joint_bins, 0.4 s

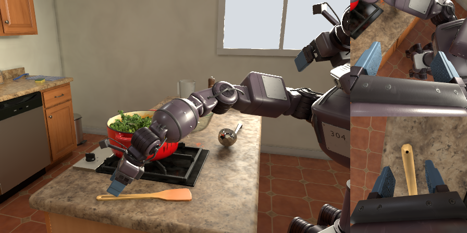R joints 124 41 -122 41 -78 49 56, 979 -267 963, 52 -24 -82, -41 -91 0, 58. L joints 113 49 -20 108 -53 85 -2, 487 18 1344, -27 -76 -60, -96 28 8, 94. Torso joints 131. Camera 1195 527 1436, -45 -84 -30, -88 48 0

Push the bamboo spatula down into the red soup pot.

125 125 130 121 129 128 124 157 128 128 128 128 128 128 128 255 128
